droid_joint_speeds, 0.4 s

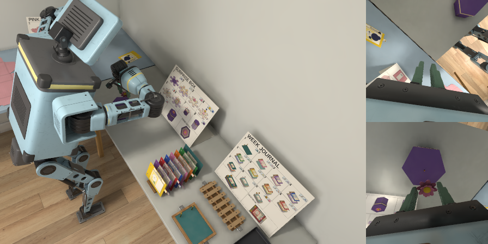R joints 104 9 -89 110 -107 90 -104, 386 44 150, 14 6 -99, -40 92 0, 49. L joints 109 71 -61 127 -75 111 0, 361 328 314, 1 0 -100, -86 -51 0, 18. Torso joints 441. Base. Camera -120 -1046 1267, 46 49 -74, 82 -56 13

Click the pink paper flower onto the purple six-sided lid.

[-0.07, 0.04, -0.09, 0.14, -0.10, -0.04, 0.08, 0.61, 0.00, 0.00, 0.00, 0.00, 0.00, 0.00, 0.00, 0.84, 0.000, 0.000, 0.000, 0.000]
